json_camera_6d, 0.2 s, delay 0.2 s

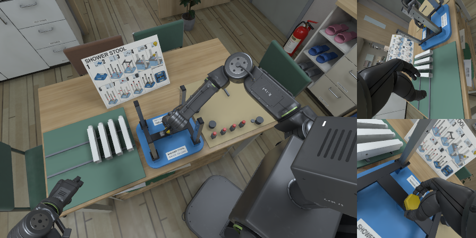R -47 49 918, 7 60 80, -50 -67 55, 42, tips 16 11 105, 21 66 105, 5 65 105, -8 34 47, -18 35 43. L -369 254 641, -34 33 88, -38 81 -45, 35, tips 13 -16 105, 20 -63 106, 5 -63 106, -8 -34 56, -18 -33 50. Base. Camera 1683, 2 -47 -88
{"right": {"position": [-0.047, 0.049, 0.918], "rotation": [-0.861, 0.443, -0.250, -0.503, -0.669, 0.546], "gripper": 0.042, "thumb": [0.016, 0.011, 0.105], "index": [0.021, 0.066, 0.105], "middle": [0.005, 0.065, 0.105], "ring": [-0.008, 0.034, 0.047], "little": [-0.018, 0.035, 0.043]}, "left": {"position": [-0.369, 0.254, 0.641], "rotation": [0.857, 0.493, 0.151, -0.385, 0.806, -0.450], "gripper": 0.035, "thumb": [0.013, -0.016, 0.105], "index": [0.020, -0.063, 0.106], "middle": [0.005, -0.063, 0.106], "ring": [-0.008, -0.034, 0.056], "little": [-0.018, -0.033, 0.050]}, "base": [0.000, 0.000, 0.000]}

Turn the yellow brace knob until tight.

{"right": {"position": [-0.048, 0.050, 0.917], "rotation": [0.006, 0.882, -0.472, -0.988, 0.080, 0.136], "gripper": 0.048, "thumb": [0.013, 0.008, 0.104], "index": [0.020, 0.070, 0.105], "middle": [0.005, 0.069, 0.105], "ring": [-0.008, 0.034, 0.053], "little": [-0.018, 0.033, 0.048]}, "left": {"position": [-0.369, 0.254, 0.641], "rotation": [0.857, 0.493, 0.150, -0.385, 0.805, -0.451], "gripper": 0.035, "thumb": [0.013, -0.016, 0.105], "index": [0.020, -0.063, 0.106], "middle": [0.005, -0.063, 0.106], "ring": [-0.008, -0.034, 0.055], "little": [-0.018, -0.033, 0.049]}, "base": [0.000, 0.000, 0.000]}
